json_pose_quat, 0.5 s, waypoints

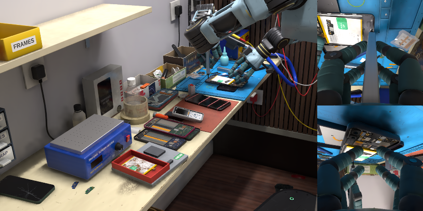R 378 -22 44, 54 46 -70, -66 75 -2, 20, tips 19 -18 131, 19 18 131, -19 18 131, -19 -18 131. L 494 -13 80, 4 -19 -98, 97 26 -1, 7, tips 18 13 131, 19 -10 131, -19 -4 129, -19 6 130. Base. Camera -528 1255 645, 66 -62 -42, -70 -71 -5
{"right": {"position": [0.378, -0.022, 0.044], "rotation": [0.365, -0.328, 0.861, 0.130], "gripper": 0.020, "thumb": [0.019, -0.018, 0.131], "index": [0.019, 0.018, 0.131], "middle": [-0.019, 0.018, 0.131], "ring": [-0.019, -0.018, 0.131]}, "left": {"position": [0.494, -0.013, 0.080], "rotation": [0.072, 0.606, 0.790, -0.064], "gripper": 0.007, "thumb": [0.018, 0.013, 0.131], "index": [0.019, -0.010, 0.131], "middle": [-0.019, -0.004, 0.129], "ring": [-0.019, 0.006, 0.130]}, "base": [0.000, 0.000, 0.000]}

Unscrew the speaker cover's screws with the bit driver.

{"right": {"position": [0.379, -0.023, 0.033], "rotation": [0.359, -0.325, 0.865, 0.135], "gripper": 0.025, "thumb": [0.022, -0.023, 0.133], "index": [0.019, 0.020, 0.132]}, "left": {"position": [0.510, 0.002, 0.076], "rotation": [0.098, 0.061, 0.993, -0.016], "gripper": 0.000, "thumb": [0.018, -0.002, 0.124], "index": [0.019, 0.015, 0.116], "middle": [-0.019, 0.015, 0.118], "ring": [-0.019, -0.015, 0.118]}}
